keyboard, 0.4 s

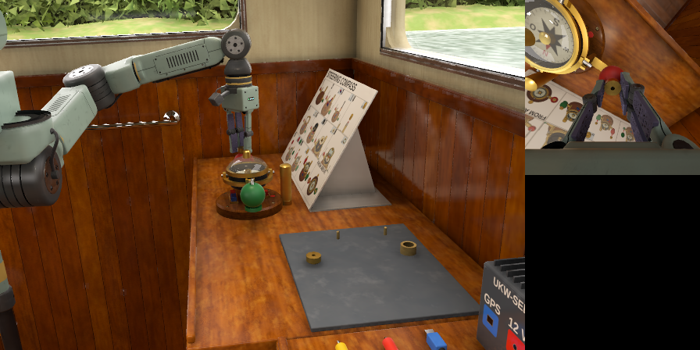R -63 328 1224, 1 100 0, -67 1 74, 25. Base. Camera 1266, -1 32 95, 100 4 0

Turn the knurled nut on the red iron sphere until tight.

> z15
